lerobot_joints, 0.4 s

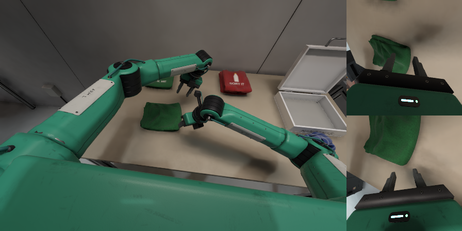R joints 47 30 -68 119 -129 79 49, 474 -2 912, 18 40 -90, 50 -83 -26, 48. L joints 78 -1 -92 48 -106 103 53, 681 31 911, -16 37 -91, 3 -92 -38, 50. Torso joints 695. Base. Head 8 55. Camera 128 9 1475, 56 8 -82, 14 -99 0
{"right_j1.pos": 47.2, "right_j2.pos": 29.8, "right_j3.pos": -68.0, "right_j4.pos": 118.9, "right_j5.pos": -129.0, "right_j6.pos": 79.3, "right_j7.pos": 48.9, "right_grip.pos": 44, "left_j1.pos": 77.5, "left_j2.pos": -1.4, "left_j3.pos": -91.8, "left_j4.pos": 47.8, "left_j5.pos": -105.6, "left_j6.pos": 103.2, "left_j7.pos": 53.4, "left_grip.pos": 45, "t1.pos": 695.5, "forward.pos": 0.0, "left.pos": 0.0, "turn_left.pos": 0.0, "pan.pos": 7.9, "tilt.pos": 55.0}

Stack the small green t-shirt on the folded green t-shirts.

{"right_j1.pos": 41.3, "right_j2.pos": 30.9, "right_j3.pos": -63.9, "right_j4.pos": 115.9, "right_j5.pos": -129.8, "right_j6.pos": 74.5, "right_j7.pos": 58.4, "right_grip.pos": 44, "left_j1.pos": 75.5, "left_j2.pos": -4.4, "left_j3.pos": -94.5, "left_j4.pos": 47.7, "left_j5.pos": -107.7, "left_j6.pos": 103.0, "left_j7.pos": 56.8, "left_grip.pos": 45, "t1.pos": 695.5, "forward.pos": 0.0, "left.pos": 0.0, "turn_left.pos": 0.0, "pan.pos": 7.9, "tilt.pos": 55.0}
